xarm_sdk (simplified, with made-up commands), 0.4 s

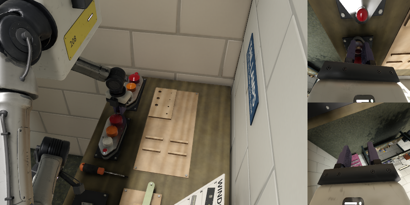R -3 -283 186, -29 -31 -90, 7 -95 31, 44. L 76 228 58, 0 0 -100, 97 -24 0, 19. Camera 423 -656 1010, -15 70 -70, 98 20 -1
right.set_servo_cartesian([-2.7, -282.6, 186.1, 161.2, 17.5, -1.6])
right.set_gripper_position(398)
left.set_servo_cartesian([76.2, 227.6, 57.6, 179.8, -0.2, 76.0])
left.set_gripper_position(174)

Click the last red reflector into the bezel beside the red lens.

right.set_servo_cartesian([-2.8, -282.6, 186.3, 161.1, 17.5, -1.7])
left.set_servo_cartesian([75.1, 227.7, 54.3, 180.3, 0.0, 75.9])
left.set_gripper_position(3)
